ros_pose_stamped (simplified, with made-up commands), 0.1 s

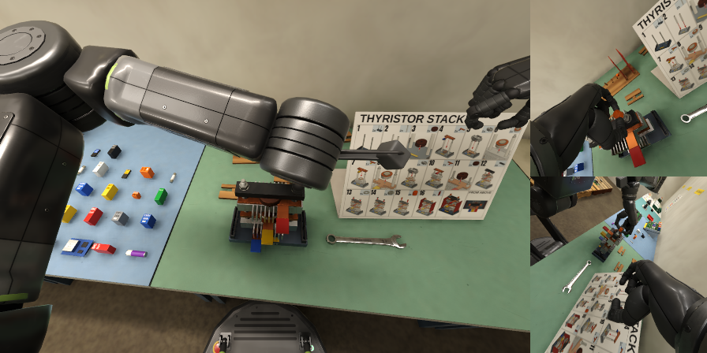R 407 -403 317, 0 0 -100, 0 100 0, 17, tips 17 25 107, 17 69 108, 6 44 75, -10 40 66, -21 39 59. L 353 -64 229, 0 -1 -100, -100 7 0, 4, tips 18 -33 106, 18 -60 108, 7 -45 63, -10 -43 56, -22 -42 51. Base. Head 0 48. Camera 104 -3 564, 62 0 -79, 0 -100 0
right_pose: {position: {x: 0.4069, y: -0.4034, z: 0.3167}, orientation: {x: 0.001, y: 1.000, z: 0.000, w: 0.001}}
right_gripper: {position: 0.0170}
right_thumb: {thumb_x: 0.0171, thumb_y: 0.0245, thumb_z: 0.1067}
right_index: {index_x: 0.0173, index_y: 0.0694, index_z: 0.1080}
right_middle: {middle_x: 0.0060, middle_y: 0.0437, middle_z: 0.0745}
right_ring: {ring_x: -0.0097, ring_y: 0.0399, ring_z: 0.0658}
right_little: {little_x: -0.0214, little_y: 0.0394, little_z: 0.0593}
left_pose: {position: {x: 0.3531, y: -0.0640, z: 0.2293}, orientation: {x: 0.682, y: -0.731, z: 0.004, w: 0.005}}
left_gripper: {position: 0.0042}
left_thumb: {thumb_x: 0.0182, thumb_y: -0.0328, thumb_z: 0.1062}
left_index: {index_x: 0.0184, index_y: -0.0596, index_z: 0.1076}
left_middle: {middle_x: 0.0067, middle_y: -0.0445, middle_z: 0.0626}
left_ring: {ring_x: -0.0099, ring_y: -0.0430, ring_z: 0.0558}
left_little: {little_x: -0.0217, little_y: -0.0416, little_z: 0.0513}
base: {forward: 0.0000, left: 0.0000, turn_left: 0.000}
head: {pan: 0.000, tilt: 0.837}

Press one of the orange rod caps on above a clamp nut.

right_pose: {position: {x: 0.4068, y: -0.4036, z: 0.3166}, orientation: {x: 0.001, y: 1.000, z: 0.000, w: 0.000}}
right_gripper: {position: 0.0171}
right_thumb: {thumb_x: 0.0176, thumb_y: 0.0237, thumb_z: 0.1064}
right_index: {index_x: 0.0173, index_y: 0.0693, index_z: 0.1081}
right_middle: {middle_x: 0.0060, middle_y: 0.0437, middle_z: 0.0750}
right_ring: {ring_x: -0.0098, ring_y: 0.0401, ring_z: 0.0652}
right_little: {little_x: -0.0212, little_y: 0.0395, little_z: 0.0594}
left_pose: {position: {x: 0.3535, y: -0.0641, z: 0.2279}, orientation: {x: 0.682, y: -0.731, z: 0.004, w: 0.005}}
left_gripper: {position: 0.0000}
left_thumb: {thumb_x: 0.0188, thumb_y: -0.0417, thumb_z: 0.1020}
left_index: {index_x: 0.0200, index_y: -0.0507, index_z: 0.1027}
left_middle: {middle_x: 0.0067, middle_y: -0.0446, middle_z: 0.0625}
left_ring: {ring_x: -0.0101, ring_y: -0.0433, ring_z: 0.0556}
left_little: {little_x: -0.0211, little_y: -0.0408, little_z: 0.0521}
base: {forward: 0.0001, left: 0.0000, turn_left: 0.000}
head: {pan: 0.002, tilt: 0.837}
